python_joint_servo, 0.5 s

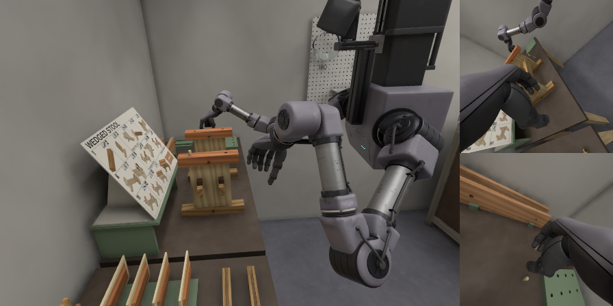R joints 61 15 59 5 -83 7, 719 -428 969, 1 3 -100, 96 -28 0, 30, tips 15 24 125, 22 69 125, 5 69 125, -11 40 66, -27 38 59. L joints 40 42 140 92 -108 -13, 411 234 1074, 25 3 -97, -24 97 -3, 57, tips 15 -11 124, 24 -82 126, 5 -82 126, -14 -83 121, -36 -83 109. Torso joints 506. Base. Camera 435 856 1416, 12 -91 -40, -99 -11 -5
right.servo_j([1.063, 0.257, 1.022, 0.092, -1.452, 0.127])
right.gripper.move(0.030)
right.move_thumb(0.015, 0.024, 0.125)
right.move_index(0.022, 0.069, 0.125)
right.move_middle(0.005, 0.069, 0.125)
right.move_ring(-0.011, 0.040, 0.066)
right.move_little(-0.027, 0.038, 0.059)
left.servo_j([0.692, 0.734, 2.440, 1.602, -1.880, -0.227])
left.gripper.move(0.057)
left.move_thumb(0.015, -0.011, 0.124)
left.move_index(0.024, -0.082, 0.126)
left.move_middle(0.005, -0.082, 0.126)
left.move_ring(-0.014, -0.083, 0.121)
left.move_little(-0.036, -0.083, 0.109)
torso.move(0.506)
base.move(0.000, 0.000, 0.000)

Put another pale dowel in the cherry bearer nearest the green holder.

right.servo_j([0.890, 0.327, 1.062, 0.098, -1.335, 0.192])
right.gripper.move(0.031)
right.move_thumb(0.015, 0.024, 0.124)
right.move_ring(-0.012, 0.041, 0.065)
left.servo_j([0.694, 0.731, 2.439, 1.600, -1.883, -0.228])
left.move_index(0.024, -0.083, 0.126)
left.move_middle(0.005, -0.083, 0.126)
left.move_ring(-0.014, -0.082, 0.121)
left.move_little(-0.035, -0.082, 0.109)
